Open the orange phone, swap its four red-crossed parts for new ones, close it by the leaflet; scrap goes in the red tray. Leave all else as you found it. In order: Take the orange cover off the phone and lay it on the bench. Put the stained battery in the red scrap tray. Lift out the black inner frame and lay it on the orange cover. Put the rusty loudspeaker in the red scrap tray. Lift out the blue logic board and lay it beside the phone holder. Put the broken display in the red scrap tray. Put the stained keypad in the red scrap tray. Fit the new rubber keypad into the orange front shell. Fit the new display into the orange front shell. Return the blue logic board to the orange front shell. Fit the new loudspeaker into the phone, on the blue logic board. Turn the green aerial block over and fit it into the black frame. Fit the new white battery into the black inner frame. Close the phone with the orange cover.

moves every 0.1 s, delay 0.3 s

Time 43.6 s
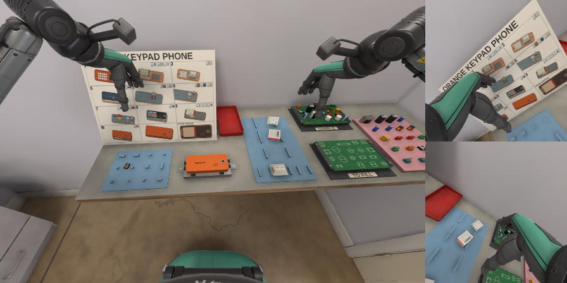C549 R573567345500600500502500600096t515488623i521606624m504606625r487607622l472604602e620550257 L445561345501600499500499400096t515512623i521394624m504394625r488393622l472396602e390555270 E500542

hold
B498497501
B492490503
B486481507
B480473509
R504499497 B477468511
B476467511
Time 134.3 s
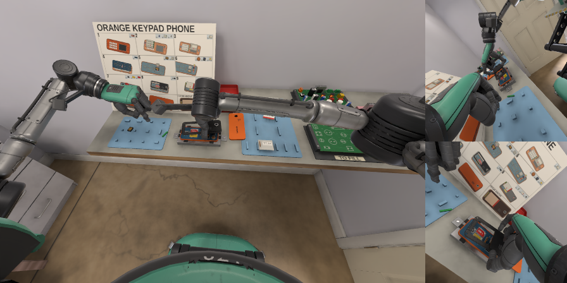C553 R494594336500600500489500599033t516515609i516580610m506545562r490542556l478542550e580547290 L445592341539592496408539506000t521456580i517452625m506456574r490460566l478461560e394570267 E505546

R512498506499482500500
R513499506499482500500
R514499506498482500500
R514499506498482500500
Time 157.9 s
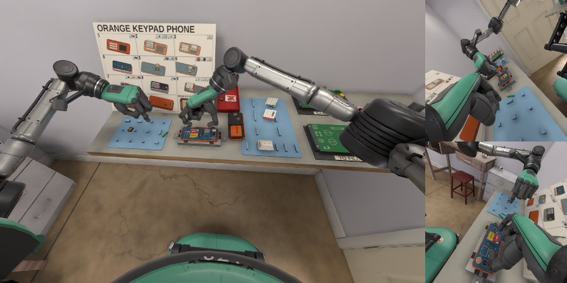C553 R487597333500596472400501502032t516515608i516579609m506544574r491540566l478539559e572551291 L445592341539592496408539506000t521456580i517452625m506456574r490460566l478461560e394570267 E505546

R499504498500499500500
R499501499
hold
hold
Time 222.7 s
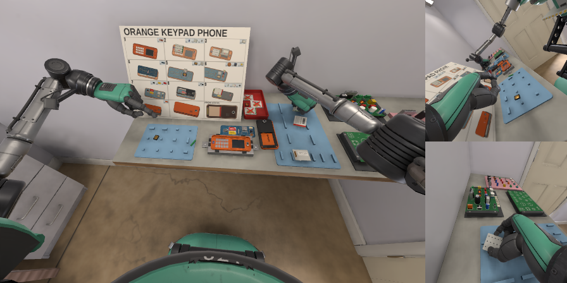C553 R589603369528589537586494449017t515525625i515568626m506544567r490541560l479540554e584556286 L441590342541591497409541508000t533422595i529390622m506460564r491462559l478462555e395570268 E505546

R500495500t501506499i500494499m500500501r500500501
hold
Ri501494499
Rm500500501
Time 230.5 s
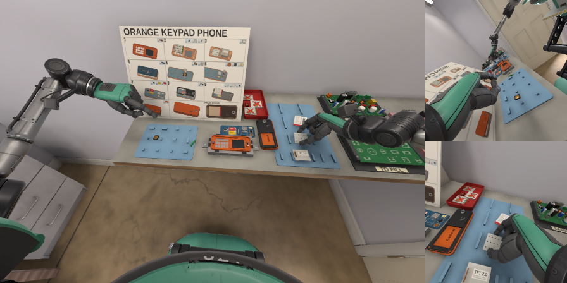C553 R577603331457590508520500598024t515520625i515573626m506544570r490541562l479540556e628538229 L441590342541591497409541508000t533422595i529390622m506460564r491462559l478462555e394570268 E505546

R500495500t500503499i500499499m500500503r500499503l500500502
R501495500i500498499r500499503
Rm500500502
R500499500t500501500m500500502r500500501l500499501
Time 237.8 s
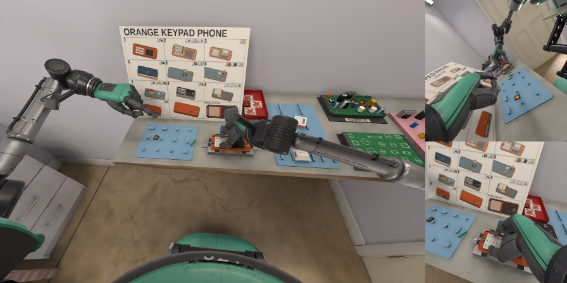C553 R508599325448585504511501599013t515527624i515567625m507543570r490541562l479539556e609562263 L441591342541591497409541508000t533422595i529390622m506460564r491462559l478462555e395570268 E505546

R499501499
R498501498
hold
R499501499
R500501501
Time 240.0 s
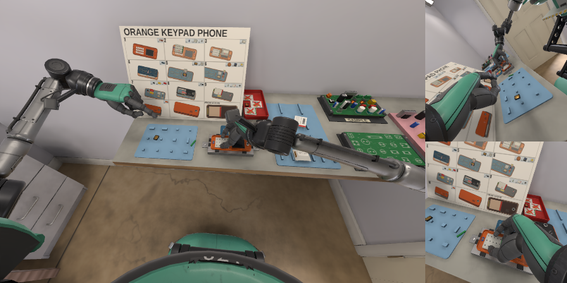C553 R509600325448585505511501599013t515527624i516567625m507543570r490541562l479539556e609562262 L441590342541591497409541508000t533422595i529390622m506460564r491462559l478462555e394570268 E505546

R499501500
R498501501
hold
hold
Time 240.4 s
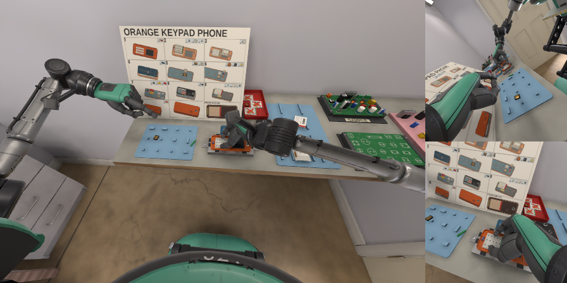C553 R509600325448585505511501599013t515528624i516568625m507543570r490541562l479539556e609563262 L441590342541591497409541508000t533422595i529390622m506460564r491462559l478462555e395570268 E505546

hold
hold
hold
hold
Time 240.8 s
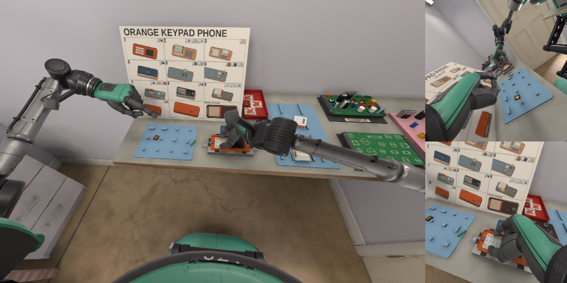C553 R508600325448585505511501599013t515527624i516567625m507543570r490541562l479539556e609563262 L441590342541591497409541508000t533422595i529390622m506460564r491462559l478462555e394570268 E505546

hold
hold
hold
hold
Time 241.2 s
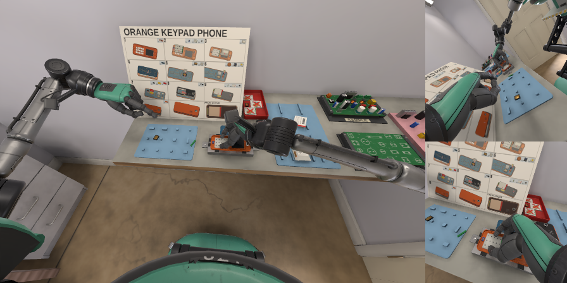C553 R508600325448585505511501599013t515527624i516567625m507543570r490541562l479539556e609563262 L441590342541591497409541508000t533422595i529390622m506460564r491462559l478462555e394570268 E505546

Rt500501500i500499500m500500501
Rt500499500i499500500m500500502r500500502l500500502
R499499500t500498500i500501500
R500496500i500502500m499500502
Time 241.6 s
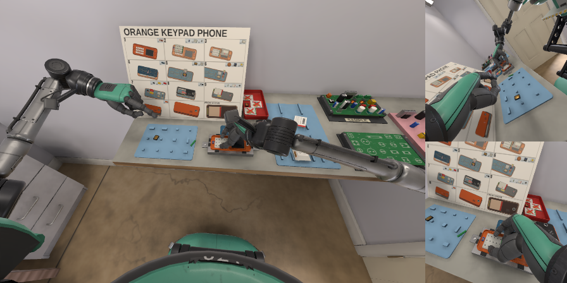C553 R508600325448585505511501599013t515527624i516567625m507543570r490541563l479539556e609563262 L441590342541591497409541508000t533422595i529390622m506460564r491462559l478462555e394570268 E505546

R502491499i500502500m499500502r500500502l500500502
R506484499t500499500m500500502
R516484497501500499500t500498500i500502500
R529489495501500498500
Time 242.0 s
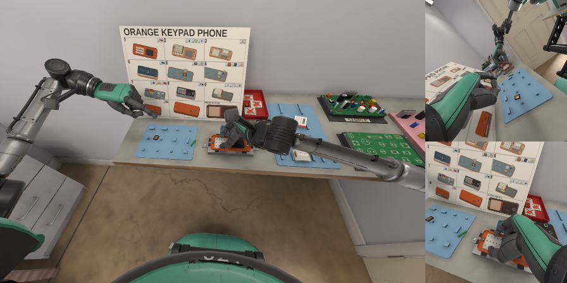C553 R509599325448585504511501599016t515525624i515569625m506543572r490541565l479539558e609562262 L441590342541591497409541508000t533422595i529390622m506460564r491462559l478462555e395570268 E505546

R540495492500500498500
R546498491500500498500m500500501
R548499491500500498500
R548500492500500498500
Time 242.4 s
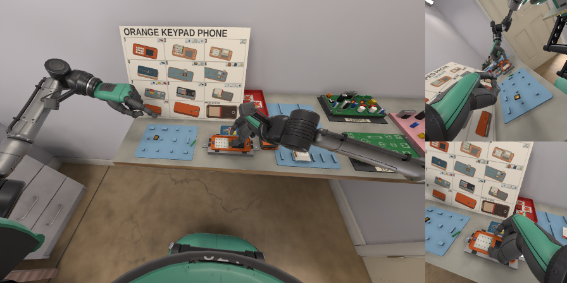C553 R523594322451587505511500599018t515524624i516570625m507543574r490541566l478539560e617556254 L441590342541591497409541508000t533422595i529390622m506460564r491462559l478462555e394570268 E505546

R547500491500500498500
R548499491500500498500
R548499491500500498500
R548500492500499498500
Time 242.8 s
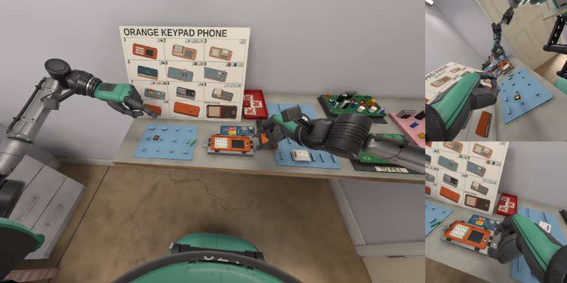C553 R544594318453588506511499599018t515523624i516571625m507543574r490541566l478539560e626544237 L441590342541591497409541508000t533422595i529390622m506460564r491462559l478462555e394570268 E505546

R544500492500499498500
R539501493500500498500
R529504495
R517508497500500499500
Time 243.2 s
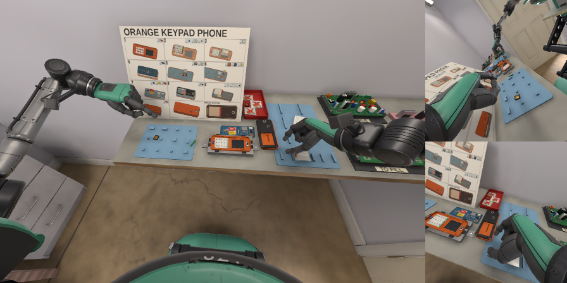C553 R561594315456590506510499599018t515523624i516571625m507543574r490541566l478539560e629531221 L441590342541591497409541508000t533422595i529390622m506460564r491462559l478462555e394570268 E505546

R508508499
R503505500
hold
hold
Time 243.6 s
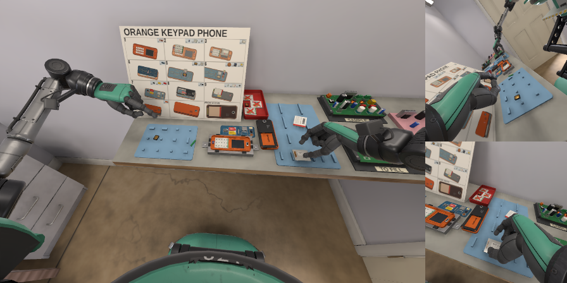C553 R570596314457590506511498599018t515523624i516571625m507543574r490541566l478539560e629527216 L441590342541591497409541508000t533422595i529390622m506460564r491462559l478462555e394570268 E505546

hold
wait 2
R502505499499499500500
R504509499498498500500
R504509500
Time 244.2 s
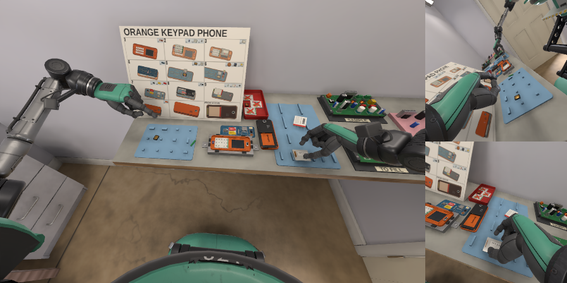C553 R570597314457590506511498599018t515523624i516571625m507543574r490541566l478539560e629527216 L441590342541591497409541508000t533422595i529390622m506460564r491462559l478462555e394570268 E505546

R502506500500499501500
R501505500
R501504499
R500503499
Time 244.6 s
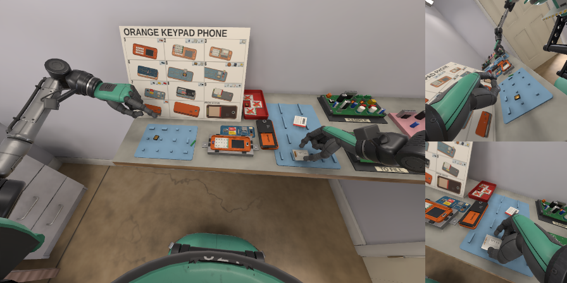C553 R572600313457590504508500600018t515523624i516571625m507543574r490541566l478539560e629528217 L441590342541591497409541508000t533422595i529390622m506460564r491462559l478462555e394570268 E505546

hold
hold
hold
hold
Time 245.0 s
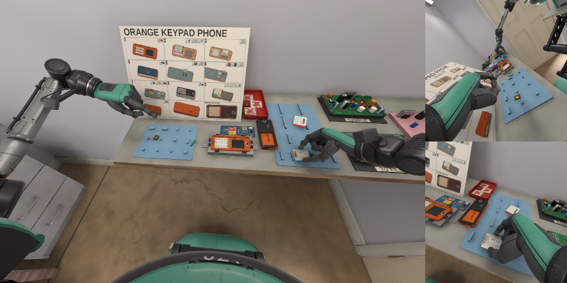C553 R572602313456590504508500600018t515523624i516571625m507543574r490541566l478539560e629528217 L441590342541591497409541508000t533422595i529390622m506460564r491462559l478462555e394570268 E505546

R500500500
R500501500
R500502500
R500502500
R500502500
Rt500505500i500495500
Rt499510500i500490500
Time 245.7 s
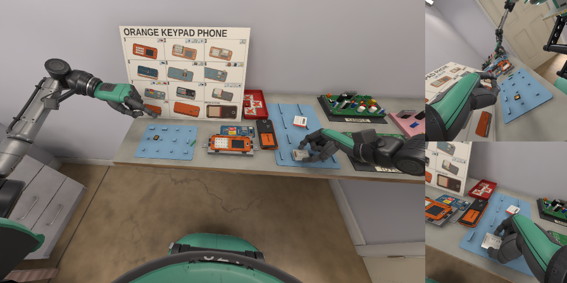C553 R572602313456590504508500600019t515523624i516571625m507543574r490541566l478539560e629529218 L441590342541591497409541508000t533422595i529390622m506460564r491462559l478462555e394570268 E505546

Rt500503500i500497500m500500499
Rt500505498i501495498m500500497r500500497l501500497
Rt500508498i501491497
R500501500t499508499i500491498m500500497
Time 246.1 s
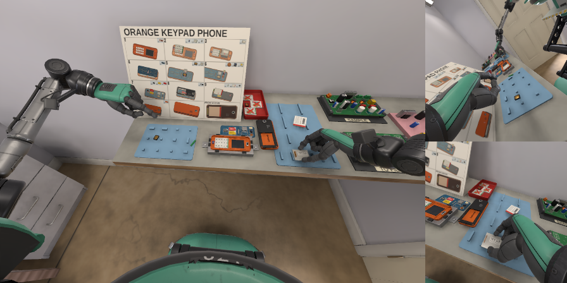C553 R572602314456590504508500600013t516527625i515568626m507543574r490541566l478539560e629529218 L441590342541591497409541508000t533422595i529390622m506460564r491462559l478462555e395570268 E505546

Rm500500497r500500497l500500498
Rm500500497l500500498
Rm500500497r499500497l500500498
Rm500500497l500501498
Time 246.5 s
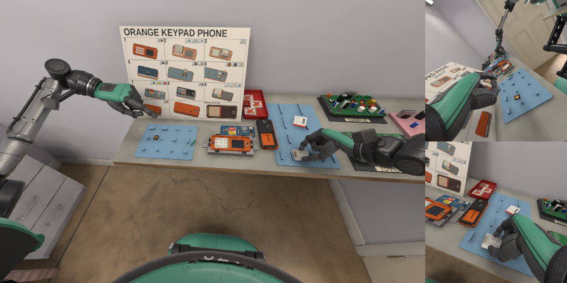C553 R572602314456590504508500600012t516527625i515565625m507543570r491540563l479539556e629529218 L441590342541591497409541508000t533422595i529390622m506460564r491462559l478462555e395570268 E505546

hold
Rm500501498r500501498
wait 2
Rt500507498i501495499r500501500
Rt500506498m500500501
Rt500505499i501496500r500500501
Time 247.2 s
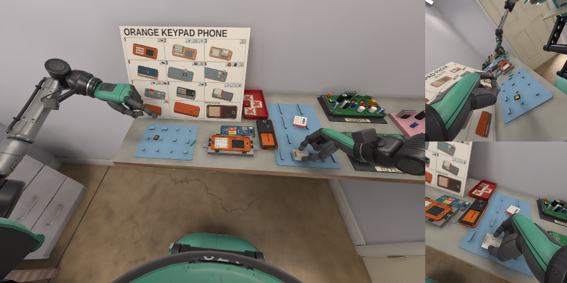C553 R572602314456590504508500600012t516527625i515565625m507544566r490541558l478540554e629529218 L441590342541591497409541508000t533422595i529390622m506460564r491462559l478462555e395570268 E505546

Rm500500502l500500501
R500499500i500497499r500500502
R500497500m500500502
R499493500l501500501
R496489500t500504499r500500501
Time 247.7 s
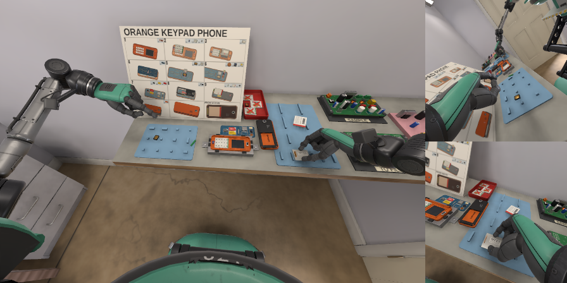C553 R572602314456590504508500600012t516527625i516565626m507544567r490541560l478540554e629529218 L441590342541591497409541508000t533422595i529390622m506460564r491462559l478462555e394570268 E505546

R487487502499500499500m499500501
R477487505l500500501
R465492508
R455497510500500499500r500499501
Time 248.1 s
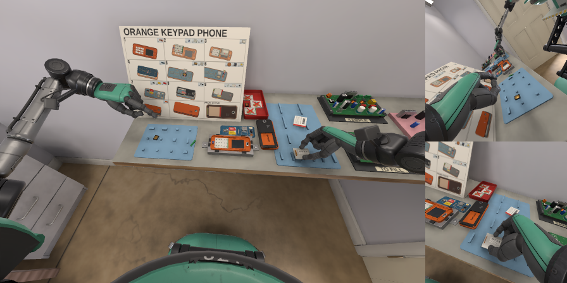C553 R570599314457590504509500600012t516528624i515566625m507544568r490541561l479540555e629528218 L441590342541591497409541508000t533422595i529390622m506460564r491462559l478462555e394570268 E505546

R449500510m500500501
R449500510
R449499510500500499500
R449499510e479533547
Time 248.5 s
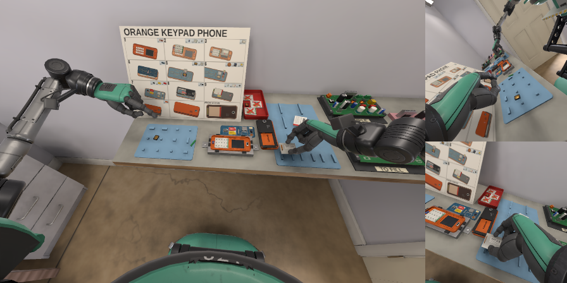C553 R551596318458591503508501600012t516528624i515566625m506544569r490541562l478540556e628540230 L441590342541591497409541508000t533422595i529390622m506460564r491462559l478462555e394570268 E505546

R453500510500501499500
R460501508
R473504505
R485507502
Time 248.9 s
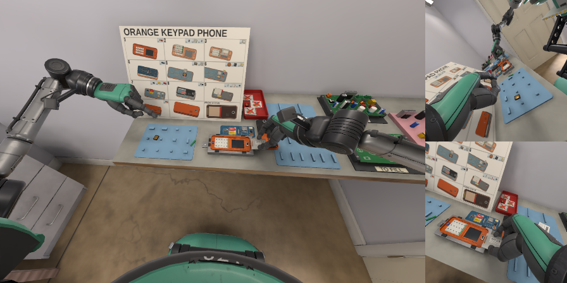C553 R532596322459591502508501600012t516528624i515566625m506544570r490541562l478540556e620554250 L441590342541591497409541508000t533422595i529390622m506460564r491462559l478462555e394570268 E505546

R493506500
R497503500500500500500
hold
hold
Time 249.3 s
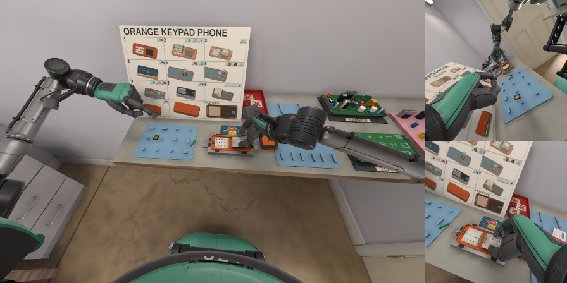C553 R522598324459591503509501600012t516528624i515566625m506544570r490541562l478540556e614560256 L441590342541591497409541508000t533422595i529390622m506460564r491462559l478462555e394570268 E505546

hold
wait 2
R502500500500500504500
R503501501500500508500
R503502501500500509500
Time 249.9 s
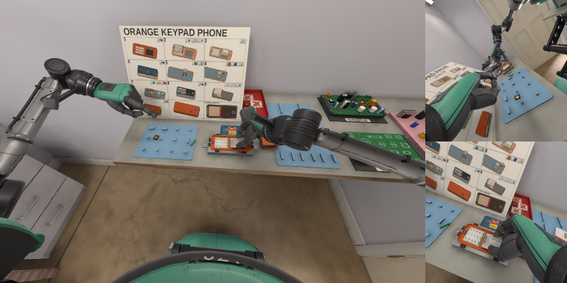C553 R521598324459591503509501600012t516528624i515566625m506544570r490541562l478540556e614560256 L441590342541591497409541508000t533422595i529390622m506460564r491462559l478462555e394570268 E505546

R503502500501500507500
R502501500501500504500
hold
hold
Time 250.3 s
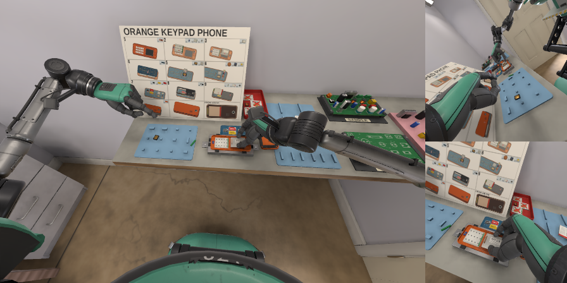C553 R522599324449586503509502600012t516528624i515566625m506544570r490541562l478540556e617559252 L441590342541591497409541508000t533422595i529390622m506460564r491462559l478462555e394570268 E505546

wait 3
R499500499
R498501498
R498501498
R499501499
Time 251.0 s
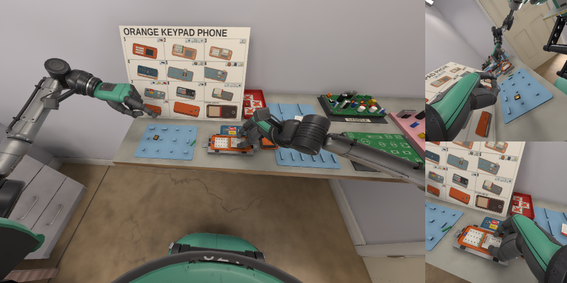C553 R522599324448585503509502600012t516528624i515566625m506544570r490541562l478540556e617559251 L441590342541591497409541508000t533422595i529390622m506460564r491462559l478462555e394570268 E505546

hold
R500501501
R500501502
R500501503
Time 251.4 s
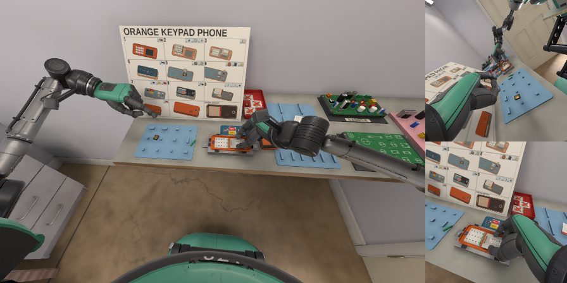C553 R522600324448585503509502600012t516528624i515566625m506544570r490541562l478540556e617560251 L441590342541591497409541508000t533422595i529390622m506460564r491462559l478462555e394570268 E505546

hold
hold
R501500501
R502500500
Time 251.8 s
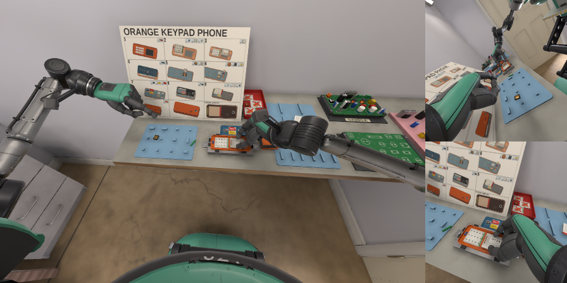C553 R522600325448585503509502600012t516527624i515565625m506544570r490541562l478540556e616560252 L441590342541591497409541508000t533422595i529390622m506460564r491462559l478462555e394570268 E505546

R503501500
R503500500
hold
hold
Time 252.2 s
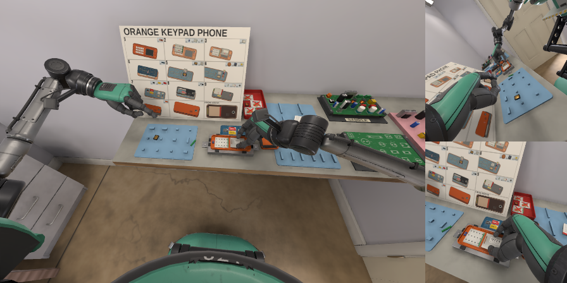C553 R522600325448585503509502600012t516527624i515565625m506544570r490541562l478540556e617560251 L441590342541591497409541508000t533422595i529390622m506460564r491462559l478462555e394570268 E505546

R501501500
R501501499
R501501498
R500501497
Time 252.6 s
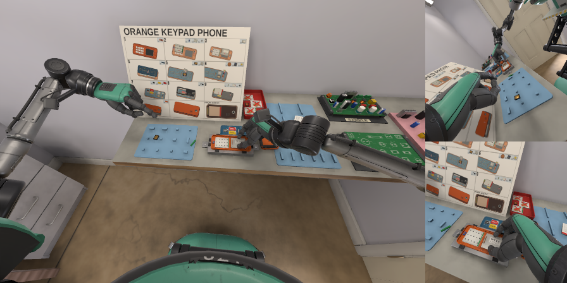C553 R523600325448585503509502600012t516527624i516565625m506544570r490541562l478540556e617559251 L441590342541591497409541508000t533422595i529390622m506460564r491462559l478462555e394570268 E505546

R500501497
hold
R500501499
R499501501
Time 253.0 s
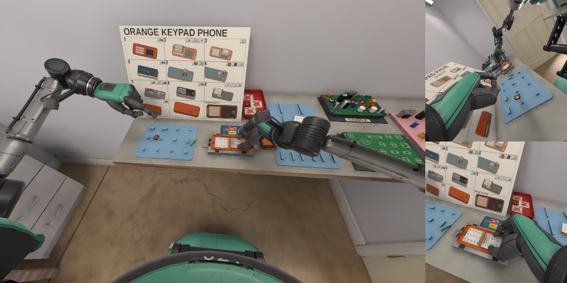C553 R523600324448585504509501600012t516528624i516566625m506544570r490541562l478540556e617559250 L441590342541591497409541508000t533422595i529390622m506460564r491462559l478462555e394570268 E505546

R498501501
hold
hold
hold
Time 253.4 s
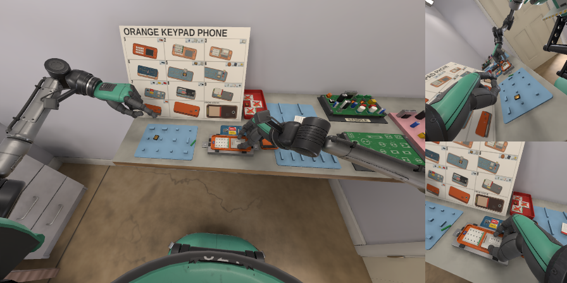C553 R522600324448585504509501600012t516528624i516566625m506544570r490541562l478540556e617560251 L441590342541591497409541508000t533422595i529390622m506460564r491462559l478462555e394570268 E505546

Rt500503500i500497500l501499501
Rt500501500i500499500m500500502r500500502l500500501
R499497500t499499500i499502500l500500502
R499491500t499498500m500500502r500500502l500500502
R499484500i499502500m500500502r500500502
R500481499i500501500m500500502r500500502
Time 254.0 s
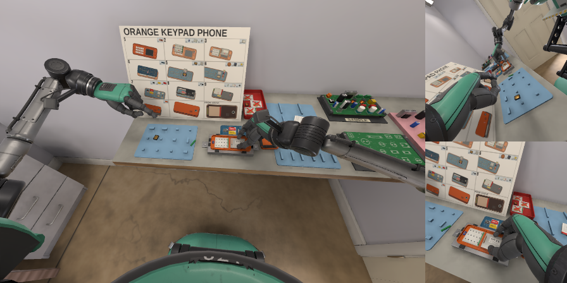C553 R522600324448586503509502600012t516528625i515566625m506544571r490540564l478540557e617559251 L441590342541591497409541508000t533422595i529390622m506460564r491462559l478462555e394570268 E505546

R500485499m500500502l500499501
hold
hold
R500500500
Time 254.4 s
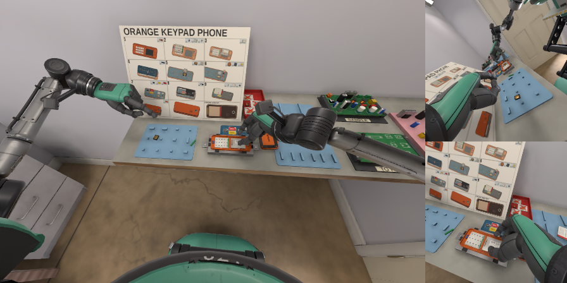C553 R522593324448585503509502600015t515526625i515568625m506544573r490540566l479539559e617557252 L441590342541591497409541508000t533422595i529390622m506460564r491462559l478462555e394570268 E505546

hold
Rt500499500i500502501
Rt500491501i499511502
Rt500478501i499524501
Rt500468499i500531498
Rt500471497i501526496
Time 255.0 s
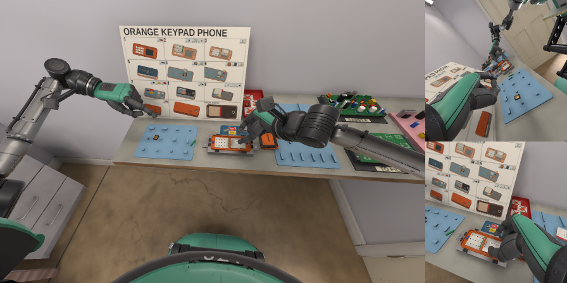C553 R522593324448585503509502600019t515524625i515572626m506544574r490540566l478539559e617557252 L441590342541591497409541508000t533422595i529390622m506460564r491462559l478462555e394570268 E505546

hold
hold
hold
hold
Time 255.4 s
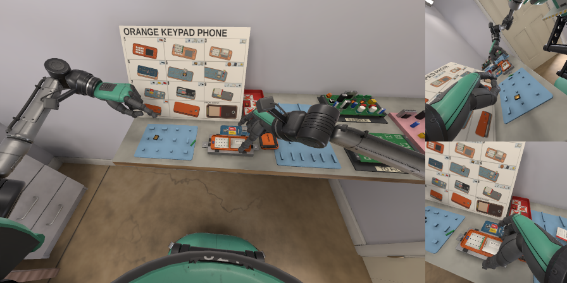C553 R522593324448585503509502600070t515489623i515605624m506544574r490540566l478539559e617557252 L441590342541591497409541508000t533422595i529390622m506460564r491462559l478462555e394570268 E505546

hold
R500500501500496500500t500508502i500490502
R499500503500492499500t500514502i500485502
R499500505500488498500t501515500i500483496
R499500506501485498500t500512495i500487490
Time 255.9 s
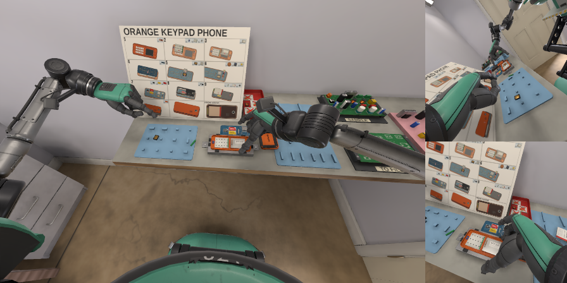C553 R522593324448585502507502600069t515489623i515604624m506544574r490540566l478539559e618557252 L441590342541591497409541508000t533422595i529390622m506460564r491462559l478462555e394570268 E505546

R499500507501484498500t500510489i500489484
R499500507501483498500t500510485i499496493
R499500506501482497500t500505491i500497494
R499501506501482497500t500502496
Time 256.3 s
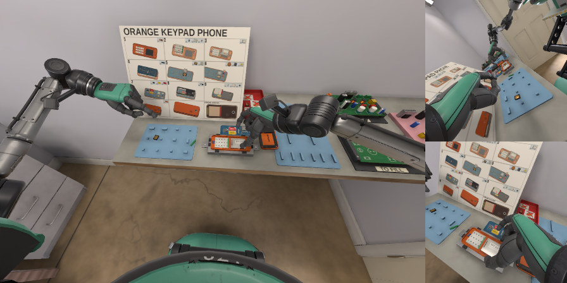C553 R522593326452587492486501599040t515508620i515582615m506544574r490540566l478539559e617556254 L441590342541591497409541508000t533422595i529390622m506460564r491462559l478462555e394570268 E505546

R499501506501482498500t500500501i501497497m500500499r500500499l501501499e494496512
R499500507501482498500t500501497i500500499m500500501r499500500l501500500
R499500507501483497500t500502499i500499500m500500499r500500499
R498501506502483498500m500500498r500500498l500500499
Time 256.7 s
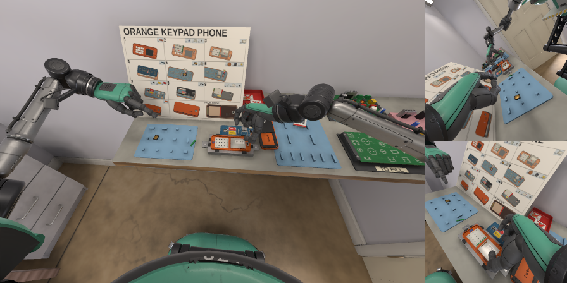C553 R522594329459589481460501592033t515513611i516579609m506544574r490540566l479539559e615554259 L441590342541591497409541508000t533422595i529390622m506460564r491462559l478462555e394570268 E505546

R498501506502482499500t500500499i500501500m500499500r500500501l500500501
R498501506502482499500m500500501r500500501l500500501
R498501506503482498500l500500501
R499502505503482498500
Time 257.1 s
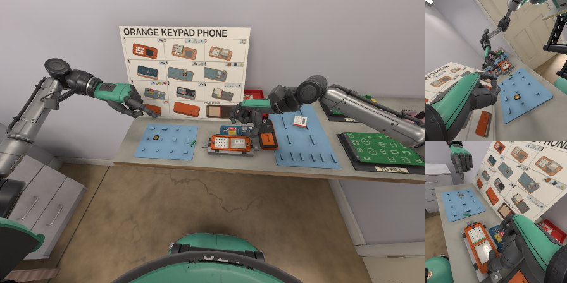C553 R521594331467591473438501578031t515515609i516578609m506544573r490540565l479539559e611555265 L441590342541591497409541508000t533422595i529390622m506460564r491462559l478462555e394570268 E505546

R499502505503482499500
R498502505503482499500
R498502505502483498500
R498503505502483498500
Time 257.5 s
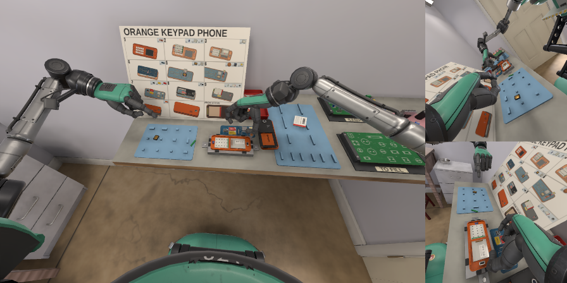C553 R521595334477593470419499559032t515514608i516579609m506544574r490540566l479539560e605557270 L441590342541591497409541508000t533422595i529390622m506460564r491462559l478462555e394570268 E505546

R499506505503482499500
R499508505503482499500e483498514
R498510505503483499500e482498514
R498512505503483499500e481500512
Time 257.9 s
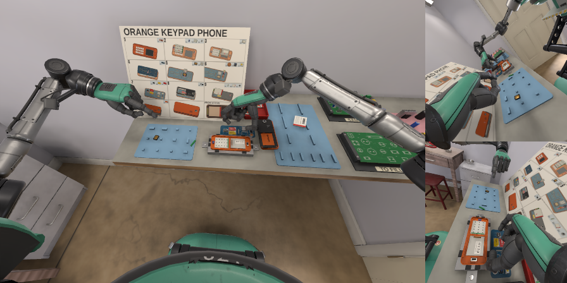C553 R521597336488594468406500535032t515514608i516580609m506544574r490540566l479539560e597557277 L441590342541591497409541508000t533422595i529390622m506460564r491462559l478462555e394570268 E505546

R499513504503484500500e482501510
R499511503503486500500
R499508502502490500500
R500505501501494500500
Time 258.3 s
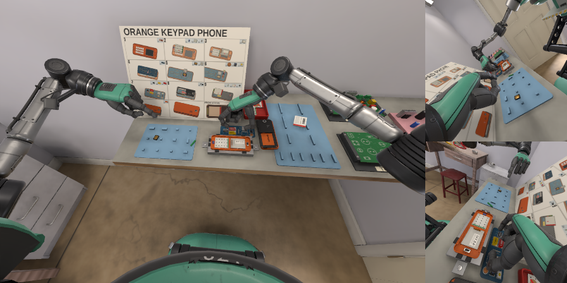C553 R520603338496595470401499510032t515514608i516580609m506544574r490540566l479539560e590557282 L441590342541591497409541508000t533422595i529390622m506460564r491462559l478462555e394570268 E505546

R500502501501497499500
hold
R500500500500499500500
hold
